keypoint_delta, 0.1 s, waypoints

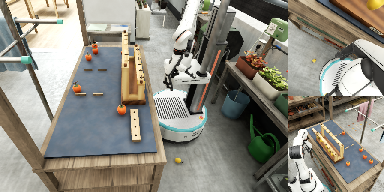R 273 612 877, 62 79 -3, -79 62 4, 136, tips 21 -16 175, 33 145 178, 9 149 178, -14 57 94, -30 56 84. Base. Camera 1484, 4 64 76, 100 -6 0

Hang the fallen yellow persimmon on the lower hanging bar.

R501534500499503500497501500t501500500i500504498m500500499r500500500l500500500 B500499500
